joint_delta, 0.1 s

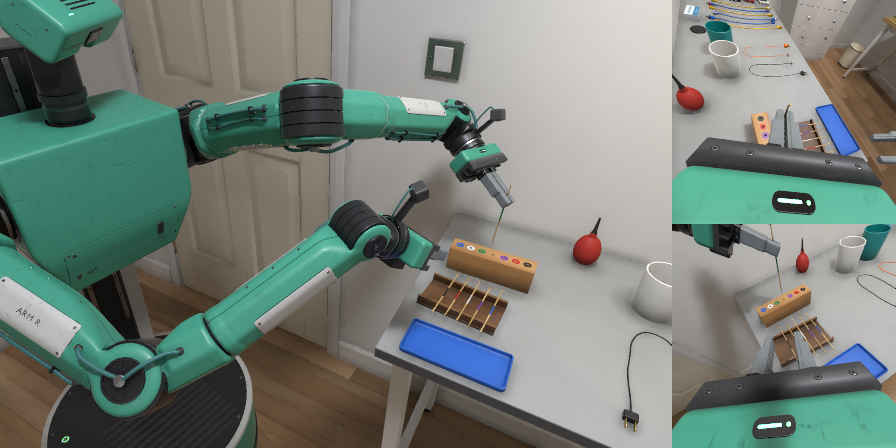R joints 69 -10 -55 71 -118 58 -9, 643 309 961, 23 82 -52, 96 -27 1, 30. L joints 113 -9 108 94 127 89 -102, 700 502 998, 81 -27 -51, -28 -96 7, 2. Torso joints 489. Camera 896 -322 1441, -50 67 -55, 79 61 2

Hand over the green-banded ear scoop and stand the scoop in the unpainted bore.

L484503501502525499453498
